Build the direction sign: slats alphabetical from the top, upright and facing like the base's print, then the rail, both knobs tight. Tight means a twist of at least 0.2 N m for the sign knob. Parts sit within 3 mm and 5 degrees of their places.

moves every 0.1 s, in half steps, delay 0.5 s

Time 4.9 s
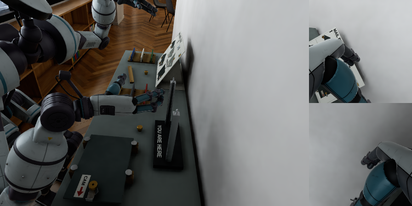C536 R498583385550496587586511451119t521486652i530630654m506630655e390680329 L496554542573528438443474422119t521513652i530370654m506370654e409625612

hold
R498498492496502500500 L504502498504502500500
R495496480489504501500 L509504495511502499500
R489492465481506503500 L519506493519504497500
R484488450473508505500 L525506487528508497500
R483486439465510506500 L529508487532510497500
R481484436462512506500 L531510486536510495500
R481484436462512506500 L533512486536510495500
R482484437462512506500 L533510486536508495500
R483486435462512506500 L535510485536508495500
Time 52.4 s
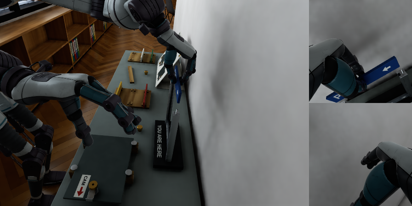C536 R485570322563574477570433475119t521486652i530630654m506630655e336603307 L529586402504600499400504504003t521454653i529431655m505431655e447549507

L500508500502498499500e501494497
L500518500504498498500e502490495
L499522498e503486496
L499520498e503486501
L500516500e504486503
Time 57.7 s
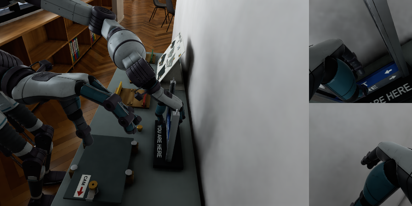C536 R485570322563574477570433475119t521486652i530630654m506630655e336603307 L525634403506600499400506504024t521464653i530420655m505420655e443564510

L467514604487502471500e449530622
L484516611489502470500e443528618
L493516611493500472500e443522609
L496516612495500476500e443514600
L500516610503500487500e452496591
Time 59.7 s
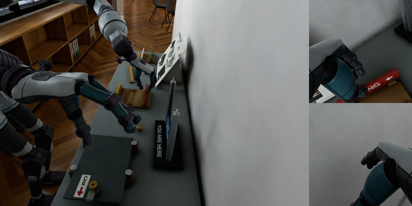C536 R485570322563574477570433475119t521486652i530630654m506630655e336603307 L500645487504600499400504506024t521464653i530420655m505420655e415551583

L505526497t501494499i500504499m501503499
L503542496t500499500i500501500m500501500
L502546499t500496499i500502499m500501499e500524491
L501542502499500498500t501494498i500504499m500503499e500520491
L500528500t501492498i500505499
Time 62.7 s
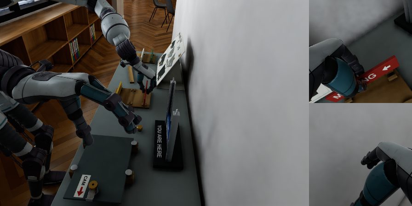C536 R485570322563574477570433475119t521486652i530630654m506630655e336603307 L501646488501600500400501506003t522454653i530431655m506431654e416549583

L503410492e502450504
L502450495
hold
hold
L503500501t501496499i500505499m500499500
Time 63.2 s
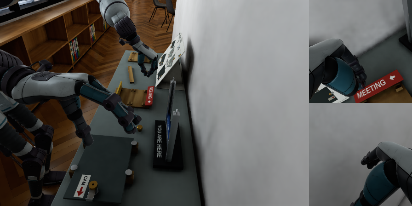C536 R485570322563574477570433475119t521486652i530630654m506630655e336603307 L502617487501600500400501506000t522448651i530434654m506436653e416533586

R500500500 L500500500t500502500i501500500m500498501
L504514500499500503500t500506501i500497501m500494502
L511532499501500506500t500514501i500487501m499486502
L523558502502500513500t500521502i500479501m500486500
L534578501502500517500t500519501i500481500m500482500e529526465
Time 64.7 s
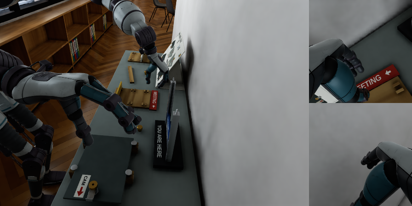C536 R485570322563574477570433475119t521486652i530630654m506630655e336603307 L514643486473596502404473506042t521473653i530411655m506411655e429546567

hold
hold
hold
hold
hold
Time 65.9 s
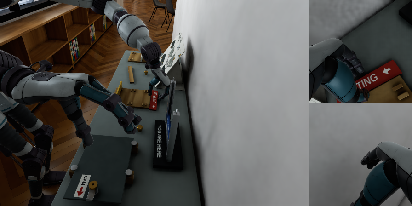C536 R485570322563574477570433475119t521486652i530630654m506630655e336603307 L516658487470596502405470506042t521473653i530411655m506411655e430553562

L491504500
L489502501
L491500500
L494500501
hold
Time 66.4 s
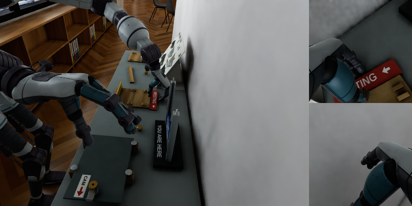C536 R485570322563574477570433475119t521486652i530630654m506630655e336603307 L516660487470596502405470506042t521473653i530411655m506411655e430554562

hold
hold
L497500499
L496498500
L497494499
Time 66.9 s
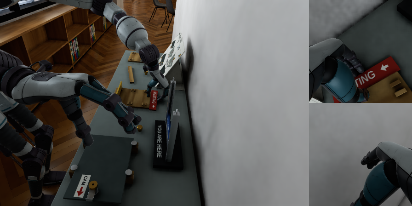C536 R485570322563574477570433475119t521486652i530630654m506630655e336603307 L514660487471596502405470506042t521473653i530411655m506411655e429554563

L497492499
L497488499
L496486502
L496486500
L494488501
L494488501
L494488501
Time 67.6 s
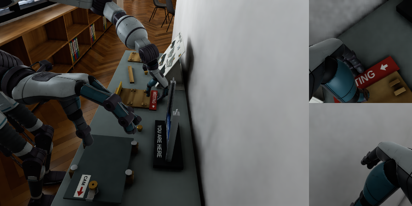C536 R485570322563574477570433475119t521486652i530630654m506630655e336603307 L513659487471596502405470507043t521473653i530410655m506410655e429553564

L494488501e500486504
L491488500
L491490500
L489496501
L494496501
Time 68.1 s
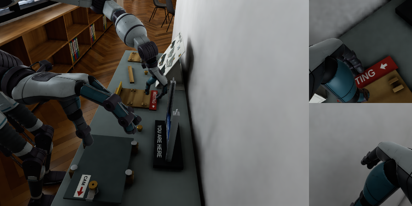C536 R485570322563574477570433475119t521486652i530630654m506630655e336603307 L512656487471596502405471506043t521473653i530410655m506410655e428552566

hold
L497498499
hold
hold
L518510500
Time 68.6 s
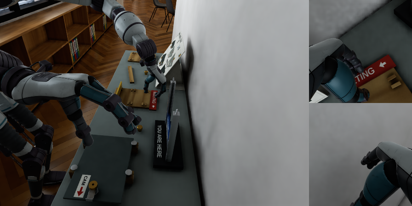C536 R485570322563574477570433475119t521486652i530630654m506630655e336603307 L510654487471596502405471506043t521473653i530410655m506411655e428550567

L533522499
L532534497
L520534499
L509522500
hold
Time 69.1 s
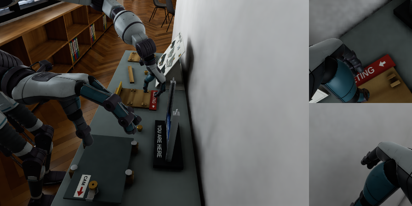C536 R485570322563574477570433475119t521486652i530630654m506630655e336603307 L509653487471596502405470506043t521473653i530410655m506411655e428550567

hold
hold
hold
L500504500
L500504500
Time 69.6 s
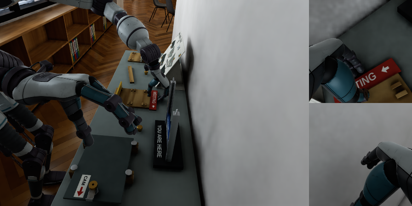C536 R485570322563574477570433475119t521486652i530630654m506630655e336603307 L515660487470595502405470507043t521473653i530410655m506411655e430554563

L500504500
L500504500
L500506500
L500506500
L500500500
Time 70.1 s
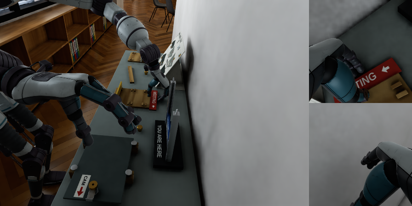C536 R485570322563574477570433475119t521486652i530630654m506630655e336603307 L515660487470596502405470506043t521473653i530410655m506411655e429555563

hold
hold
hold
hold
hold
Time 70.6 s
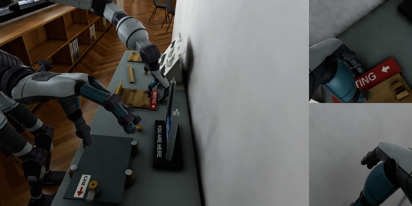C536 R485570322563574477570433475119t521486652i530630654m506630655e336603307 L515661487471596502405471506042t521473653i530411655m506411655e429555563

L495500498
L490500498
L487500500
L489500501
L492500502
hold
Li500503499m500503499
hold
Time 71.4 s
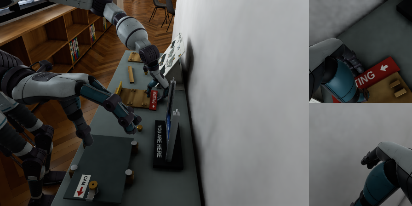C536 R485570322563574477570433475119t521486652i530630654m506630655e336603307 L514660486471596502405471506043t521473653i530411655m506410655e429555563

Li500504499m500504499
L496500500i500504500
L496496500i500504500m500505499
L496494500i500505500
L496492500
L493492499m500505499
L493490499
L493488499m500506499
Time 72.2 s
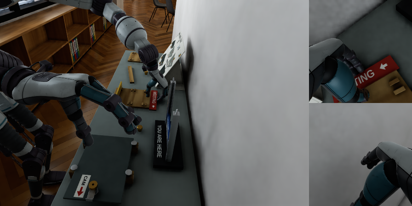C536 R485570322563574477570433475119t521486652i530630654m506630655e336603307 L513660487471596502405471507044t521474653i530409655m506409655e428554564

L491488500i499500500
L494486501i500498500m500499500
L494490501m500497500
L494490501i500498500
L493490499i500499500
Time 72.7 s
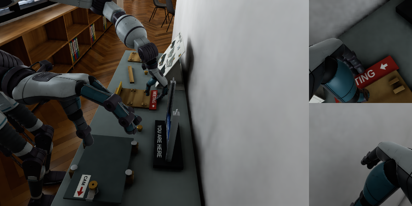C536 R485570322563574477570433475119t521486652i530630654m506630655e336603307 L512658487471596502405471507043t521474653i530412655m506409655e428554565

L493490499
L491492500
L489494501
L491494500
hold
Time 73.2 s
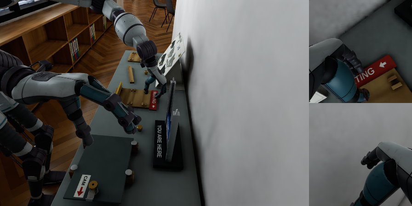C536 R485570322563574477570433475119t521486652i530630654m506630655e336603307 L510655487471596502405471507042t521473653i530411655m506411654e427552567

L498498501
hold
hold
L511502499e508494489
L520506499
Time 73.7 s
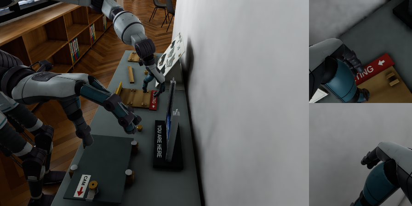C536 R485570322563574477570433475119t521486652i530630654m506630655e336603307 L508653487471596502405471506042t521473653i530411655m506411654e426551569

L529514499
L528526497
L523530497
L513526500
L502522499502500499500
L496516500
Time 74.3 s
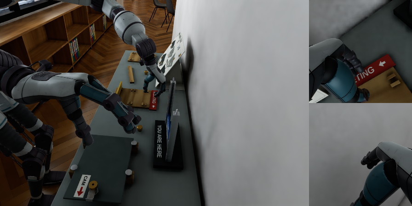C536 R485570322563574477570433475119t521486652i530630654m506630655e336603307 L511653487470596502405470507042t521473653i530411655m506411654e428551566

L494508501
L492504502
L492502502
L492502502
Lm500501501
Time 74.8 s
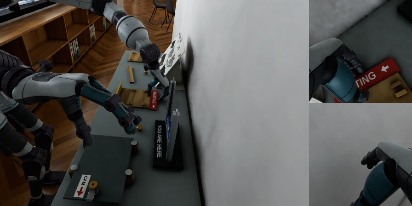C536 R485570322563574477570433475119t521486652i530630654m506630655e336603307 L514660486470595502405470506042t521473653i530411655m506411654e429555563

Li500502500
L496504500i500503500
hold
Li500504500m500503500
L494502501i500504499m500503499
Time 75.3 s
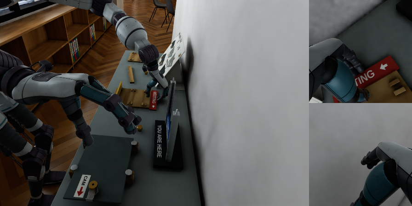C536 R485570322563574477570433475119t521486652i530630654m506630655e336603307 L513660487471596502405471506044t521473653i530409655m506409654e429555564

L494500501i500504499
L494498501
L494496501i500504499
L496494500m501504499
L496494500i500503500
L496492500i500502500
L495494498m500506499
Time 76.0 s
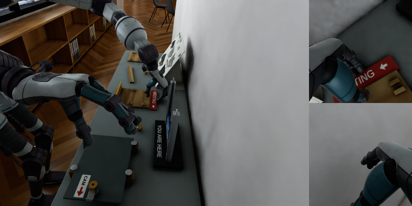C536 R485571322563574477570433475119t521486652i530630654m506630655e336603307 L513660487471596503405471506043t521474653i530410655m506409655e428555564

L495496498
Li500501500
Li500499500m500505498
Lm500498500
L500498500
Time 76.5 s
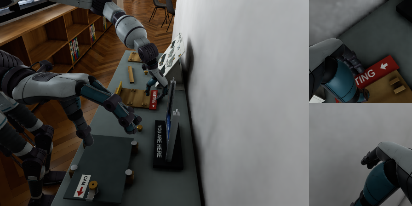C536 R485570322563574477570433475119t521486652i530630654m506630655e336603307 L513658487471596503405471506043t521474653i530412654m506409655e428554565

L498482501499500498500i500499500e499484507
L496468504499500494500t500501500i500498500m500497500e494476519
L484470513499500485500t500505500i500494500m500494500e479480542
L468488521498500474500t500508500i500491500m500491500e463498559
L461500524497500468500t500508500e450512565
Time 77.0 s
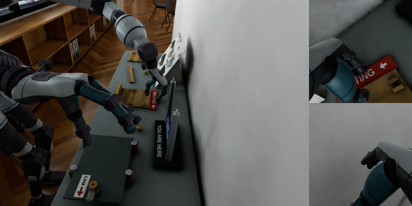C536 R485570322563574477570433475119t521486652i530630654m506630655e336603307 L512658487470595503405470506041t521474653i530412654m506412654e428554565

L463502525495500469500e447518560
L471508519497500477500t500502500
L479510513498500483500
L490504503
hold
